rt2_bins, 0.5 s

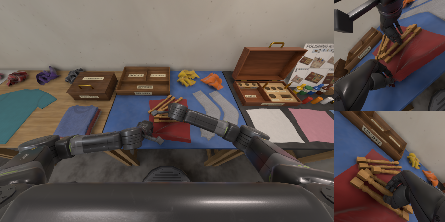R 441 -28 35, 0 0 -100, 100 5 0, 15, tips 15 31 125, 21 61 126, 4 61 125, -13 59 122, -28 56 109. L 320 96 35, -1 0 -100, -98 18 1, 0, tips 18 -47 125, 21 -61 126, 3 -46 125, -13 -47 122, -27 -49 109. Base. Head 0 54. Camera 66 1 624, 58 0 -82, 0 -100 0

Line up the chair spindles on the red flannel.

0 128 128 132 130 128 127 204 129 115 131 128 136 130 128 131 129 128 132 129 128 130 128 128 128 128 128 128 128 255 128 128 128 128 128 128 128 128 128 128 128 128 128 128 128 128 128 128 128 128
